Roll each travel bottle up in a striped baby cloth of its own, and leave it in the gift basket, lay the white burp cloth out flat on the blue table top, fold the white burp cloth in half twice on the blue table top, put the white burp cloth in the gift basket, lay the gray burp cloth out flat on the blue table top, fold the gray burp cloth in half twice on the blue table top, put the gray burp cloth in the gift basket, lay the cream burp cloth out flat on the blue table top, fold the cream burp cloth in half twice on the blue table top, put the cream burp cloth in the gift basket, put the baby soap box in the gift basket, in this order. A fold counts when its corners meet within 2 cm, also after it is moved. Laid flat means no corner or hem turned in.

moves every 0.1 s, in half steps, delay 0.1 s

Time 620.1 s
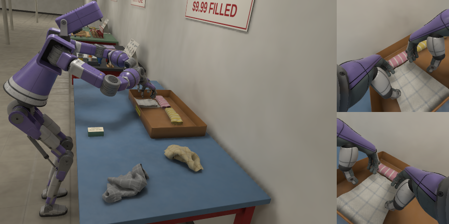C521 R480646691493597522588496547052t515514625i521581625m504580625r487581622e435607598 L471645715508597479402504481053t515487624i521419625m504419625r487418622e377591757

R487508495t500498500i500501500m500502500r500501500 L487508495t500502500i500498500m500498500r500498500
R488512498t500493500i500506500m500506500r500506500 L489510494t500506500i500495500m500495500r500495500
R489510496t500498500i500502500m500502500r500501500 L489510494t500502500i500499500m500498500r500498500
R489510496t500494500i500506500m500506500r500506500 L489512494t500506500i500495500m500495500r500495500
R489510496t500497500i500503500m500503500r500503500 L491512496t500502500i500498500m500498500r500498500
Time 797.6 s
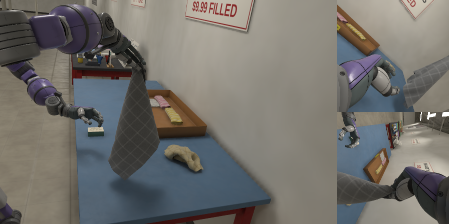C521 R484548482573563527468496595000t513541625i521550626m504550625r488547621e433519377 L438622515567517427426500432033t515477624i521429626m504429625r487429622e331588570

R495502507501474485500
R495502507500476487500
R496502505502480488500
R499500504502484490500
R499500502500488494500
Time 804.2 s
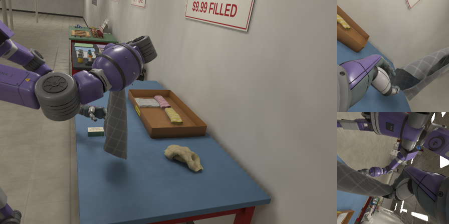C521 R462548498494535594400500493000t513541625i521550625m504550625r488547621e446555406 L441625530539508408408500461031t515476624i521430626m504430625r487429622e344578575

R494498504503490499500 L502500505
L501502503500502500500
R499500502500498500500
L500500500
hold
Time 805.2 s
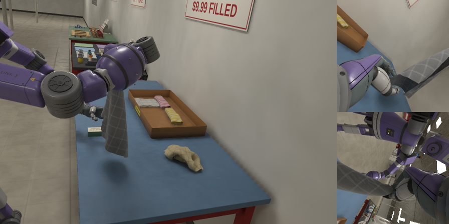C521 R461548499488534593401500487000t513541625i521550625m504550625r488547621e447555408 L441625531538507408407500462031t515476624i521430626m504430625r487429622e345578575

hold
hold
hold
hold
hold
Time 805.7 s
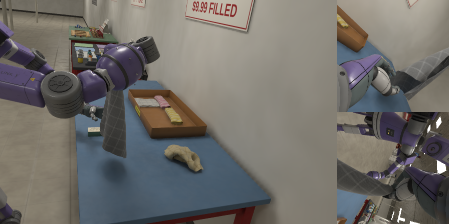C521 R461548499488534593401500487000t513541625i521550625m504550625r488547621e447555408 L441625531538507408407500462031t515476624i521430626m504430625r487429622e345578575

hold
hold
hold
hold
hold
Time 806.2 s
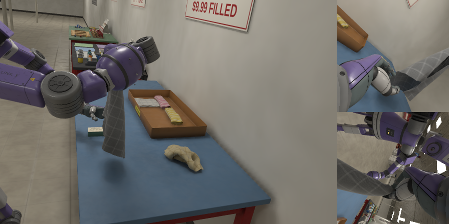C521 R461548498488534593401500487000t513541625i521550625m504550625r488547621e447555408 L441625531538507408407500462031t515476624i521430626m504430625r487429622e345578575

hold
hold
hold
hold
hold
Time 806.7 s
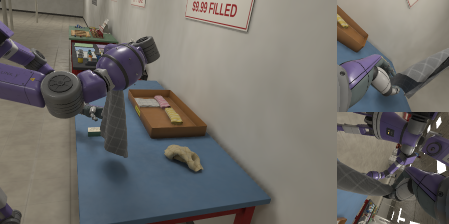C521 R461548498488534593401500487000t513541625i521550625m504550625r488547621e447555408 L441625531538507408407500462031t515476624i521430626m504430625r487429622e345578575

hold
hold
hold
hold
hold
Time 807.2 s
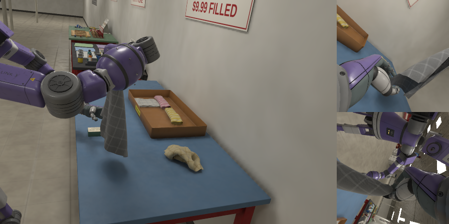C521 R461548499488534593401500487000t513541625i521550625m504550625r488547621e447555408 L441625531538507408407500462031t515476624i521430626m504430625r487429622e345578575

L498500493500498500500
L497502484500496500500
L499502474500492500500
L500504466500490500500
L501506458500490500500
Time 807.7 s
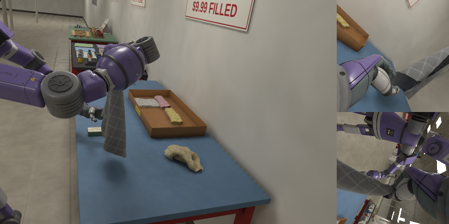C521 R461548499488534593401500487000t513541625i521550625m504550625r488547621e447555408 L441626526542507410409500458031t515476624i521430626m504430625r487429622e342581574

L503506452500490500500
L507504452500488500500
L510504450500488500500i500501500m500501500r500501500
L514504452500490500500
L515504452500492500500t500498500i500502500m500502500r500502500
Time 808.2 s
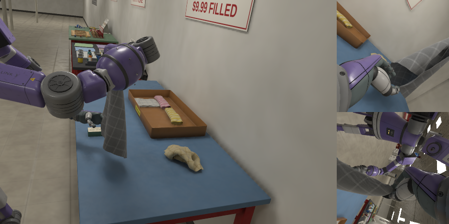C521 R461548499488534593401500487000t513541625i521550625m504550625r488547621e447555408 L443627515550507414413500450031t515476624i521430626m504430625r487430622e339591568

L521506454500492500500t500495499i500504499m500501500
L524504458500494500500t500498500i500502500m500502500r500502500
L525504462500494500500t500497500i500503500m500501500
L522502470t500493498i500505499m500502499e509530469
L517502476500496500500t499500500i500499500m500501500e508520477
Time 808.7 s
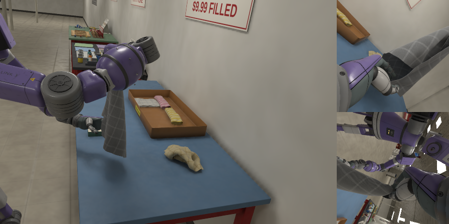C521 R461548498488534593401500487000t513541625i521550625m504550625r488547621e447555408 L449628504555507417417500445024t515472624i521434625m504433625r487432622e340602559

L514500486i500498500e508514484
L507502492t500504501
hold
hold
hold
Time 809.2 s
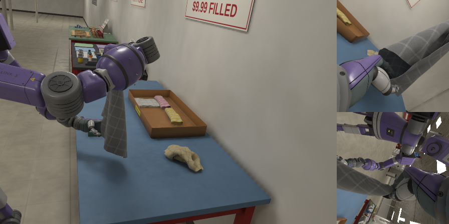C521 R461548499488534593401500487000t513541625i521550625m504550625r488547621e447555408 L451628501556507417417500444024t515473624i521434625m504433625r487432622e341604557

L502500501t500498500i500502500m500502500r500503500
L504500501t500497500i500501500m500501500r500506500
L506500502t501492498i500504499m500502499
Lt500497500i500504500m500504500
L502500501t500498501
Lt499502501i500500501m500501501r500501500
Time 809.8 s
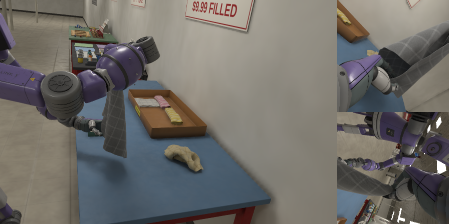C521 R461548499488534593401500487000t513541625i521550625m504550625r488547621e447555408 L452628501556507417417500444015t516468624i521438625m504437625r487438622e342604557

Lt500496499i500502500m500501500r500504500
Lt500498500m500502500r500503500
Lt500499500m500501500r500503500
Lt500493498i500504499m500502499
Lt500498500i500503500m500503500
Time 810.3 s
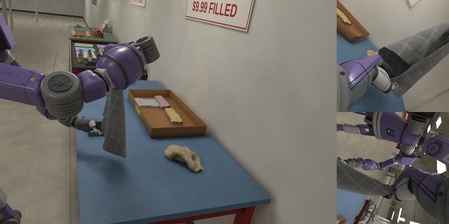C521 R461548499488534593401500487000t513541625i521550625m504550625r488547621e447555408 L452628501556507417417500444011t515466624i521440625m504439625r487442622e342604557

Lt500496499i500502499m500502499
Lt500503501i500500501m500501500
Lt500499500i500501500
Lt501493498i500504499m500502500
Lt500501501i500501500m500499501
Lt500498500i500502500m500501500r500505500
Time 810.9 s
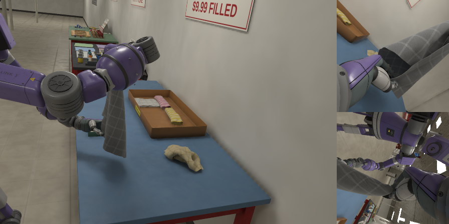C521 R461548498488534593401500487000t513541625i521550625m504550625r488547621e447555408 L452628501556507417417500444001t516460623i521445624m504442625r487442622e342604557

Lt500492497i500506498m500503499
Lt501485495i499509497m500505498r500505499
Lt501487495
hold
Lt501487495i500509497m500504499r500501500
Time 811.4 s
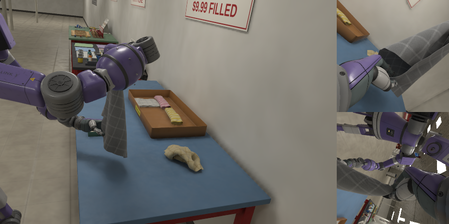C521 R461548499488534593401500487000t513541625i521550625m504550625r488547621e447555408 L452628501556507417417500444000t515460623i520446625m504444624r487448621e342604557

hold
Lt501486495
Lr500501500
Li499509496
Lt501485494m501504498
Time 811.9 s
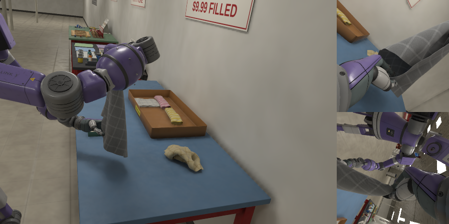C521 R461548499488534593401500487000t513541625i521550625m504550625r488547621e447555408 L452628501556507417417500444000t516460624i521446625m504445625r487449621e342604557

hold
hold
hold
hold
hold
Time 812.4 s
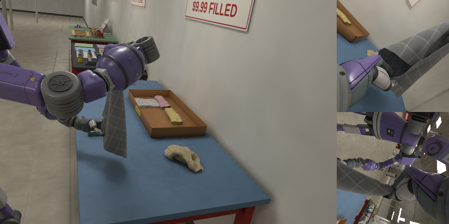C521 R461548498488534593401500487000t513541625i521550625m504550625r488547621e447555408 L452628501556507417417500444000t516460623i521445625m504445625r487450621e342604557

hold
hold
hold
hold
hold
R501500496500504500500 L501498503503502499500
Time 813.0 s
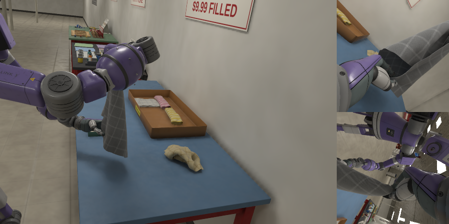C521 R461548499488534593401500487000t513541625i521550625m504550625r488547621e447555408 L452628501556507417417500444000t516460623i521445625m504445625r487450621e342604557

R502500494498510499500 L500494504
R503500492496514499500 L500488506505504498500
R505500491496520499500 L497486508505506498500
R507500488496524500500 L498482510507508498500
R507500486496528500500 L498480510509508499500
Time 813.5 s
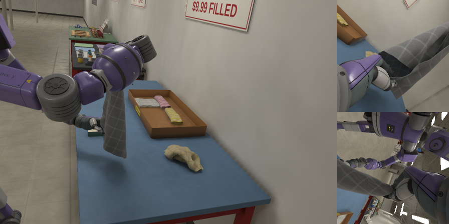C521 R462548497500536593400501499000t513541625i521550625m504550625r488547621e446556401 L452626503553509416415503447000t516460623i521445625m504445625r487450621e343600560

R507500486496530500500 L498476512509508499500
R507502486495530502500 L497478514509508499500
R509502486493530502500e488490453 L496478516511508500500
R509502486493530502500e488486457 L497478514511508500500
R509500486495528502500e489486462 L497478514509506499500
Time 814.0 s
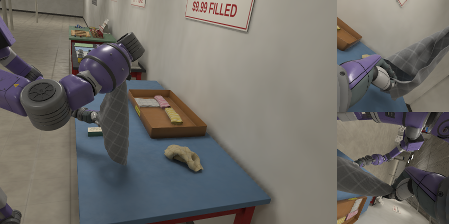C521 R465549493524541588404500527000t513541625i521550626m504550625r488547621e443554388 L451620506547517413412508454000t516460623i521445625m504445625r487450621e344593566

R510500489494528504500 L497480514509504499500
R512500490492530504500 L499480515510504502500
R512500490492530504500 L498480516510502502500
R513502488492530504500 L498480516510502502500
R513500488492528505500 L496482516510502502500
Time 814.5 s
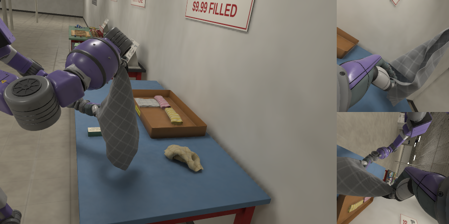C521 R469549490545548576414500551000t513541625i521550626m504550625r488547621e440550381 L450616510544524414410511457000t516460623i521445625m504445625r487450621e342588570

R514500490492528505500 L498480516511502500500
R516502491492530505500 L498482518511502500500
R514502490492530505500 L499482519510500502500
R514502490493530506500 L498482518510500502500
R512502492493528506500e495472492 L496482516510500502500
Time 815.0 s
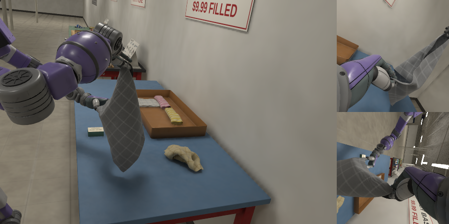C521 R474550486560555558430500572000t513541625i521550626m504550625r488547621e439545378 L450611515543533416410514459000t516460623i521445625m504445625r487450621e339586572

R514502490493528506500 L499478519513500500500
R514502490495530507500 L498482518512500502500
R512504492495530507500 L498482518512502502500
R508502490497530508500 L498478518511502504500
R507504492498530510500 L498476518511500504500
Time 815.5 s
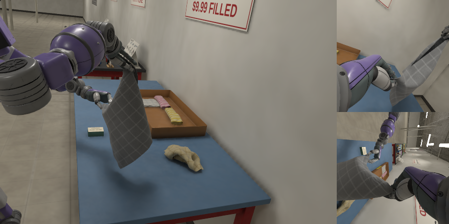C521 R477551483570562536454500589000t513541625i521550626m504550625r488547621e438539377 L449606520541544420409517462000t516460623i521445625m504445625r487450621e337583573

R505506491498530510500 L498476518511500504500
R505506491500528511500 L498478518511502504500
R503508491500528511500 L498476516511502504500
R503508492500526511500 L497478514511502506500
R501504496500516506500 L498484510
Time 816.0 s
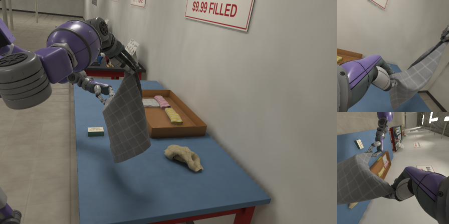C521 R479553480571568519476498597000t513541625i521550626m504550625r488547621e438537378 L448601524539552424408517465000t516460623i521445625m504445625r487450621e336577576

L499494504502500501500
hold
R500500500500500500500
hold
R500500500499502502500
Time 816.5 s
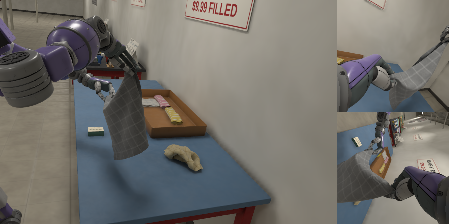C521 R479553480570570516481497598000t513541625i521551626m504550625r488547621e438537379 L448599525538554425408517465000t516460623i521445625m504445625r487450621e336577576

R501504498500510506500 L500494504503500503500
R501508496500518511500 L500484511507500505500
R502510494499524515500 L499476515511502506500
R503512492500526517500e504488512 L496476516511502506500
R502512494500526517500 L497478514510502508500
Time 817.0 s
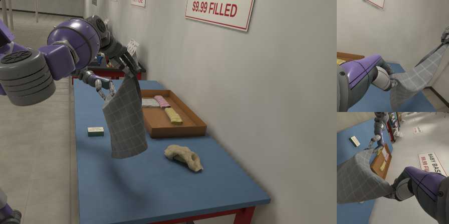C521 R479555478565576506495497600000t513541625i521551626m504550625r488547621e439536381 L448596528536559428407515466000t516460623i521445625m504445625r487450621e337573578

R502510494500526517500 L498478512510502508500
R502512494500524517500 L500478513512500509500
R503512492500524517500 L499478515511500506500
R502514494501524520500 L498478512511502506500
R502512494501524520500 L498480512512502509500
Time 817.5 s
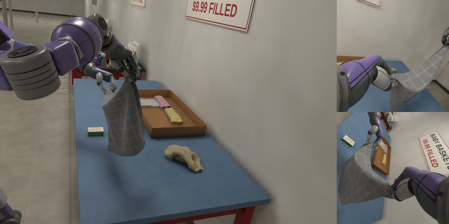C521 R479559476552585493518497598000t513541625i521551626m504550625r488547621e441534385 L447591531531568434406512469000t516460623i521445625m504445625r487450621e338569579

R502514494502524518500 L498482510512500509500
R500514494502524518500 L500480511512500509500
R501514492504524518500 L499480508512502507500
R501514492506524519500 L499482508512502507500
R500514494506524517500 L500484506512500507500
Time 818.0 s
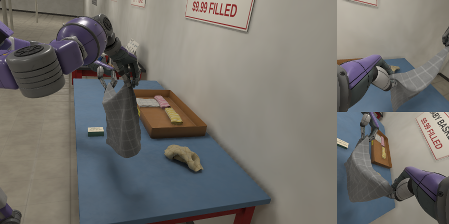C521 R479563474534593486539500592000t513541625i521551626m504550625r488547621e442535387 L446586534525577441405509471000t516460623i521445625m504445625r487450621e341566580

R501514492507522515500 L500484506512500507500
R499514491509522516500 L500484506512502507500
R497516490511524517500e497502490 L500484506512502507500
R495514490512524515500 L500484506512500507500
R495514490512524515500 L500486506514500507500
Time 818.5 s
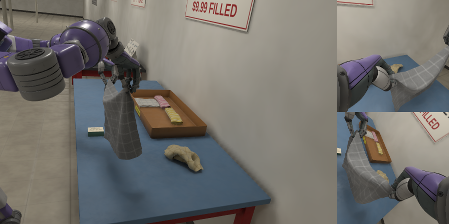C521 R478567472516598488558500581000t513541625i521551626m504550625r488547621e441536386 L446582536520584450404506472000t516460623i521445625m504445625r487450621e346564580

R495514490513524516500 L500486504514500507500
R496516492514522514500 L501488503512500507500
R495514490515522512500 L500488504512500507500
R493514489517522513500 L499490504512502507500
R493514491517522513500 L499490502511502506500
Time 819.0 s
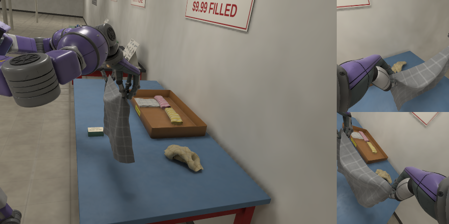C521 R476571470502600499574499567000t514541625i521551626m504550625r488547621e440540381 L446579538514591461404503473000t516460623i521445625m504445625r487450621e351562579

R493516491517522513500 L500490500511500506500
R493514491517522513500 L502490501512500507500
R493514491517522513500 L502492501512500507500
R493512491516520510500 L502494501511500504500
R495512492514516509500 L500496500509500503500
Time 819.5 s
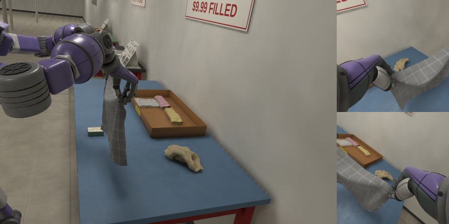C521 R474575468492599515586499551000t514541625i521551626m504550625r488547621e437543376 L446577539509595471404501473000t516460623i521445625m504445625r487450621e356560579

R496508494512512507500 L500496500508500503500
R497508497509510505500 L500496500
L500498500502500501500
hold
R498500499500500500500
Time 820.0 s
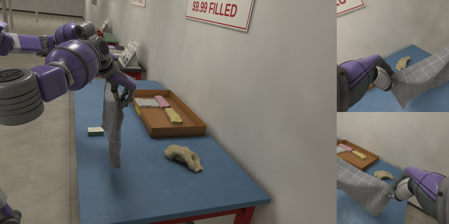C521 R473576467489597524590500543000t514541625i521551626m504550625r488547621e436545373 L446576539507597475404500473000t516460623i521445625m504445625r487450621e358559578

hold
hold
hold
hold
hold
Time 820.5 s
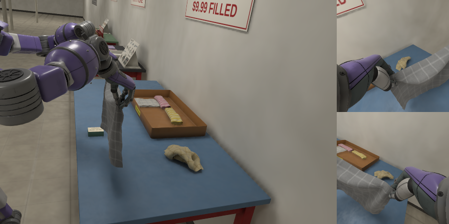C521 R472576467489597524590500543000t514541625i521551626m504550625r488547621e436545373 L446576539507597475404500473000t516460623i521445625m504445625r487450621e358559578

hold
hold
hold
R494502498 L494502500502500501500
R489504494498502499500 L486504497
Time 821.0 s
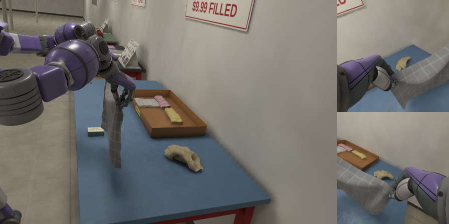C521 R472577467489597523590500543000t514541625i521551626m504550625r488547621e436545373 L445576539507597476404500473000t516460623i521445625m504445625r487450621e357559578

R482504491496504499500 L478506496504498501500
R474506488496504499500 L472506496506496502500
R468510484494504498500e490492486 L466510494506496502500
R464512482492504497500 L462512494506496502500
R468508484492504497500 L462510494506496502500
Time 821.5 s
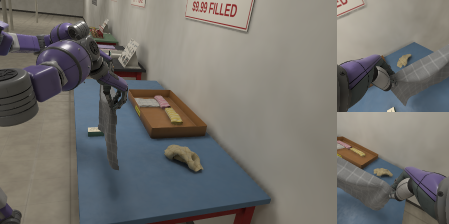C521 R465579463492598520592499540000t514541625i521551626m504550625r488547621e434544370 L438578538507598480404500471000t516460623i521445625m504445625r487450621e352559580

R471508487494502498500 L468506495506496502500
R478506490496502499500 L478506496505498504500
R486506493 L484504496
R493504495
hold
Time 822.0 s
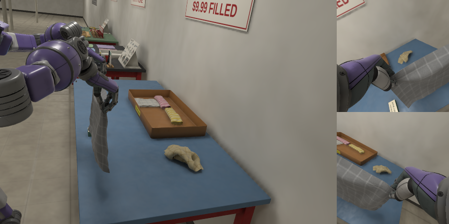C521 R460580461494598517592499538000t514541625i521551626m504550625r488547621e433544368 L432580537505598483405500469000t516460623i521445625m504445625r487450621e349558580

L500502500
hold
L500500500
hold
hold
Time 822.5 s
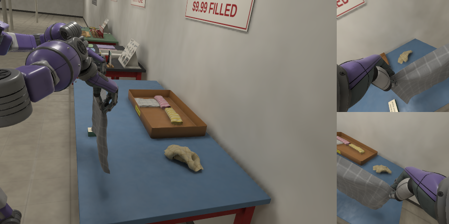C521 R460580461493598517592500538000t514541625i521551626m504550625r488547621e433544368 L432580537505598483405500469000t516460623i521445625m504445625r487450621e349558580

hold
hold
hold
hold
hold
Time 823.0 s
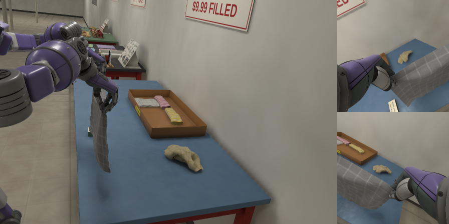C521 R460580461493598517592500538000t514541625i521551626m504550625r488547621e433544368 L432580537505598483405500469000t516460623i521445625m504445625r487450621e349558580

hold
hold
hold
hold
hold
